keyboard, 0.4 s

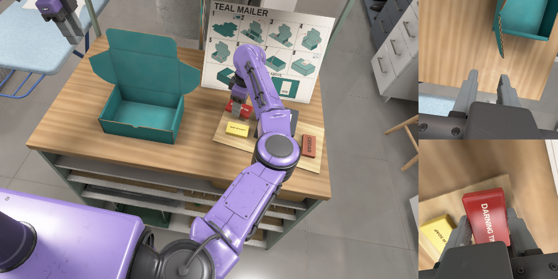R 147 707 623, 1 100 0, 44 0 90, 51. L -361 497 688, 18 98 -3, -16 0 -99, 30. Camera 749, 5 83 56, 100 -6 0

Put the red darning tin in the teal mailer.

R> a36 r59 s25 e15 x5
